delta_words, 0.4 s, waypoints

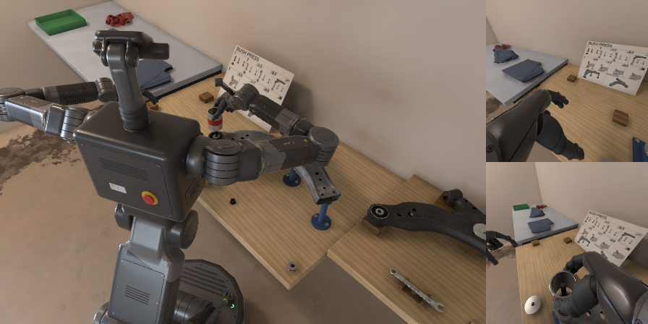R -115 792 1132, -61 79 7, 11 0 99, 50, tips 15 12 124, 24 77 125, 6 77 125, -10 43 56, -22 41 51. L -395 843 1243, 57 82 -1, -2 0 -100, 88, tips 15 5 125, 24 -98 126, 7 -98 125, -10 -40 66, -21 -39 59. Base. Camera 1833, -1 68 73, 100 1 0

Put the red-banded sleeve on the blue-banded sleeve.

R down 32 tipaway 0 close 15t503534493i498484497m500483496r500499501l501500500 L left 1 tipaway 0t500501500i500500500m500500500r500500500l500500500 B500500500
